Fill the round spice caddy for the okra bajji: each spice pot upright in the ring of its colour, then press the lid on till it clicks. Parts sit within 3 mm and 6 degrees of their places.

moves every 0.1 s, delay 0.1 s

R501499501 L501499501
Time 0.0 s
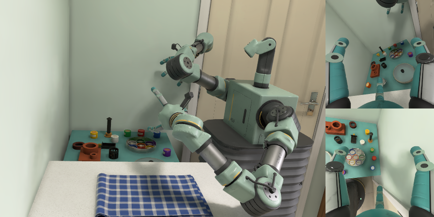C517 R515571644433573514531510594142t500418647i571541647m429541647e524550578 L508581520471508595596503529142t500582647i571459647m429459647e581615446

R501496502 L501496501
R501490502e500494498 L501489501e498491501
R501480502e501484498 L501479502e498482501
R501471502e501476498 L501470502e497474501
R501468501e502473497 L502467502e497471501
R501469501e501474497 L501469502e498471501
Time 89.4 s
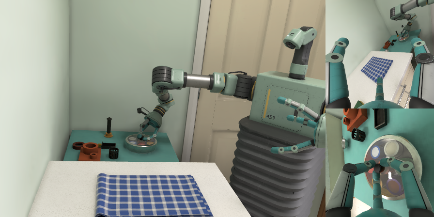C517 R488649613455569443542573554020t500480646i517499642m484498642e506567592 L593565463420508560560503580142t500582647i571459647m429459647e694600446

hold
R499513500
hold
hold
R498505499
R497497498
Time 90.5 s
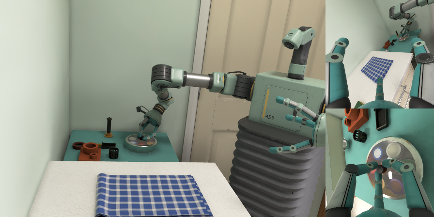C517 R488646613455570444543572555017t500487644i516507646m483507645e507564591 L592565463420509560560503580142t500582647i571459647m429459647e694600446

Ri492498496m509498496
hold
Rt500501500m509497496
hold
Ri491496496
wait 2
R502495501
R502494501
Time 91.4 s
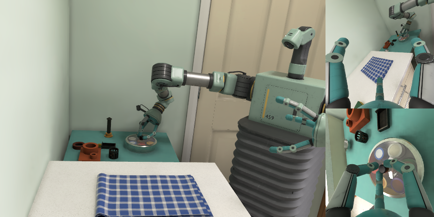C517 R488645613455570444543572555017t500489644i517509646m483509646e507562590 L592565463420509560560503580142t500582647i571459647m429459647e694600446

hold
R502495500
hold
hold
Rt500501500i490496496m509497497
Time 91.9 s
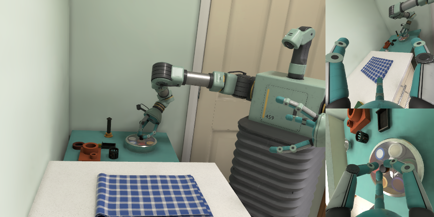C517 R488644613455570444543572555016t500489644i517508646m484507645e507562590 L592565463420509560560503580142t500582647i571459647m429459647e694600446

hold
R501500500t500506498i487495494m512495495
R501501500t500509495i483493490m516493491
R501502500t500506497i485495492m513495492
R501500501t500494501i496502498m504502498
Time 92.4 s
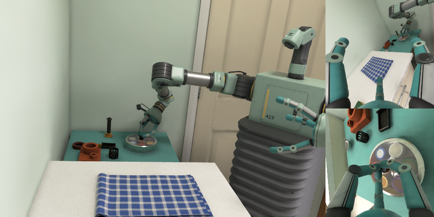C517 R488644613456570444543572555000t500494641i509501642m491502642e507562590 L592565463420508560560503580142t500582647i571459647m429459647e694600446

Rt500484505i509509504m491509504
Rt500482505i513511505m487511505
Ri514513506m486512505
Ri514513505m489509503
Ri509510503m495503501
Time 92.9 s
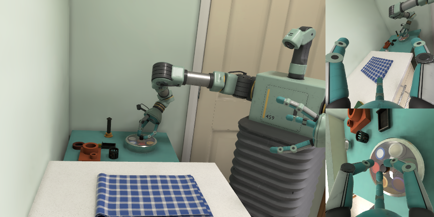C517 R488644613455570444543572555031t500476646i521510646m480512646e507562590 L592565463420508560560503580142t500582647i571459647m429459647e694600446

Ri501502500m499500500
Ri497498499m501499500
R502498500
R501497500t500499500
R501495500i500499500
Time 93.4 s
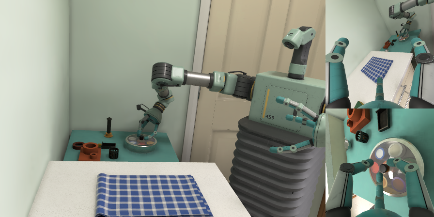C517 R488644613455570444543572555036t500475647i523513647m477513647e507562590 L592565463420508560560503580142t500582647i571459647m429459647e694600446

R501490500t500492500i506503500m494504500
R501482500
R502471501e503482493
R503459502e505472492
R506450506t500494500i506504500m494503500e506466493
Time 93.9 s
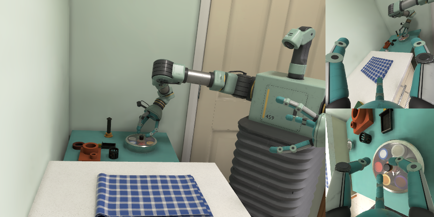C517 R488638613455570444543572555049t500467647i528516647m472516647e507558590 L592565463420508560560503580142t500582647i571459647m429459647e694600446

R510444511t500490500i509505500m491505500e508462500
R515446517i508505500e508463507
R519452521e507468512
R519461522e506475514
R516471519
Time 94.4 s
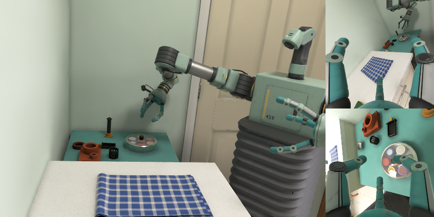C517 R492618618455570444543572555069t500458647i536521647m464521647e510544591 L592565463420508560560503580142t500582647i571459647m429459647e694600446

R512481513
R507489507
hold
hold
hold
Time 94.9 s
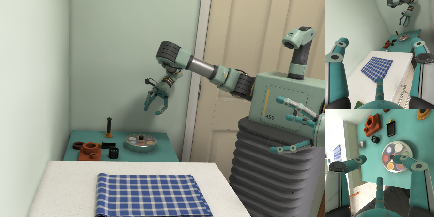C517 R496612623455570444543572555069t500457647i537521647m463521647e511539595 L592565463420508560560503580142t500582647i571459647m429459647e694600446

hold
hold
hold
hold
hold
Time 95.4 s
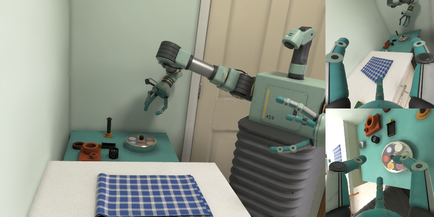C517 R496612623455570444543572555069t500457647i537521647m463521647e511539595 L592565463420508560560503580142t500582647i571459647m429459647e694600446

hold
hold
hold
hold
hold
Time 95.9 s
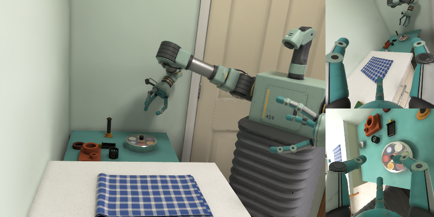C517 R496612623455570444543572555069t500457647i537521647m463521647e511539595 L592565463420508560560503580142t500582647i571459647m429459647e694600446

done
